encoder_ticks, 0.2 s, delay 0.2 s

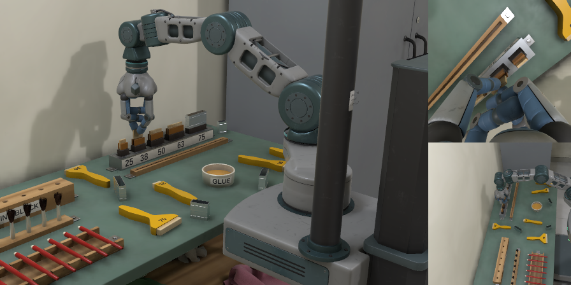R joints 50 -56 52 51 1 76 5, 685 -73 99, 1 0 -100, 100 1 1, 0, tips 0 -11 157, -15 0 128, 0 8 156, 23 0 97. Torso joints 568. Base. Camera -534 1012 615, 62 -72 -33, -75 -66 2
2613,1413,2643,2631,2059,2908,2100,0,0,-11,157,-15,0,128,0,8,156,23,0,97,568,0,0,2048

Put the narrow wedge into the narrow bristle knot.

2627,1396,2661,2617,2059,2904,2102,0,0,-3,154,-18,0,125,0,-2,151,24,0,98,567,0,0,2048
